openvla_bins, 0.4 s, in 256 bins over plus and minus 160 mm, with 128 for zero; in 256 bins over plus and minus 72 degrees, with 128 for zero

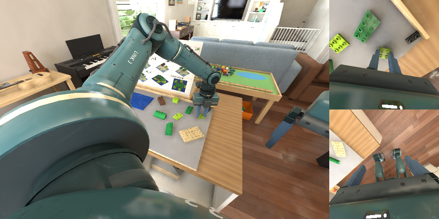R 260 98 222, 0 76 64, 61 51 -60, 110. L 191 25 646, 1 77 64, 100 -1 0, 25. Base. Head 52 40. Camera 465, 0 -77 -64

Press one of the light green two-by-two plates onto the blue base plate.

128 128 128 128 128 128 255 125 117 121 128 129 129 34 128 128 128 128 128
